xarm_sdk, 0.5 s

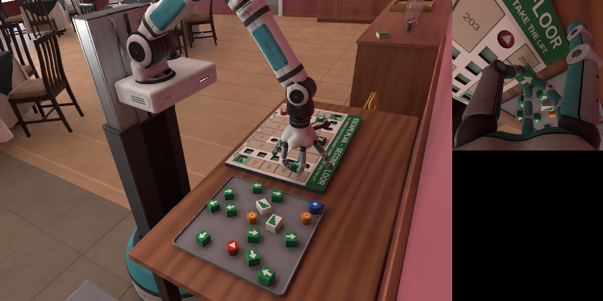R 589 77 72, 0 0 -100, 10 -99 0, 28, tips 0 -22 146, 93 -30 143, 13 19 146, -12 18 145, -94 -31 143. Base. Camera 956 -676 689, -55 63 -55, 78 61 -9
arm.set_servo_cartesian([588.9, 76.9, 72.2, 179.7, 0.0, 6.0])
arm.set_gripper_position(152)
arm.move_thumb(0.0, -22.3, 145.7)
arm.move_index(93.2, -30.1, 143.4)
arm.move_middle(12.5, 18.6, 145.5)
arm.move_ring(-12.1, 17.9, 145.1)
arm.move_little(-93.5, -30.6, 143.4)
base.move(0.0, 0.0, 0.0)

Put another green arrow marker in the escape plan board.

arm.set_servo_cartesian([537.2, 208.3, 71.7, 180.1, 0.1, 6.5])
arm.set_gripper_position(72)
arm.move_thumb(0.0, -10.3, 139.6)
arm.move_index(90.3, -29.0, 144.8)
arm.move_middle(9.5, 8.6, 141.5)
arm.move_ring(-9.4, 10.7, 141.7)
arm.move_little(-90.3, -29.5, 144.6)
base.move(-0.1, -0.1, 0.0)
